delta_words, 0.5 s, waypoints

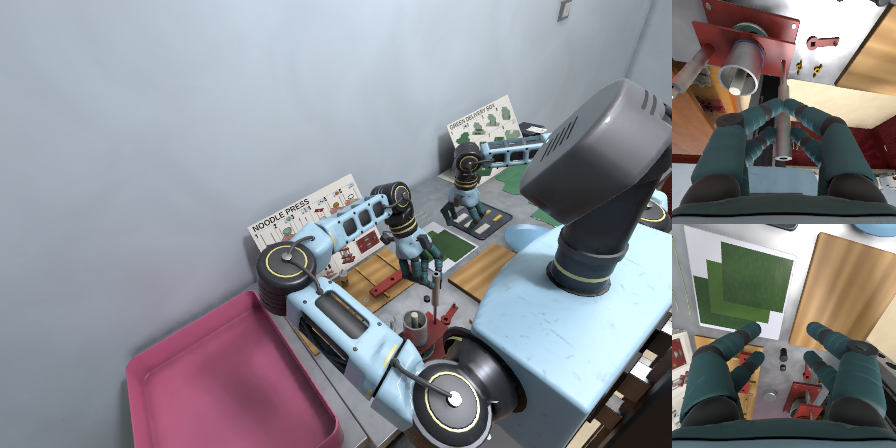R 280 656 775, 0 100 0, 74 0 -68, 46, tips 18 -31 131, 19 31 131, -19 31 131, -19 -31 131. L 117 594 512, 30 91 -30, 71 0 71, 0, tips 18 6 131, 19 -7 130, -19 -15 131, -19 15 131. Base. Camera 832, -11 61 79, 98 17 0

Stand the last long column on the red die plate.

R right 0 tipaway 0 open 1t500500499i500500500m500500500r500500500 L down 75 tipaway 0t500498499i500504499m500506498r500494498 B500500500
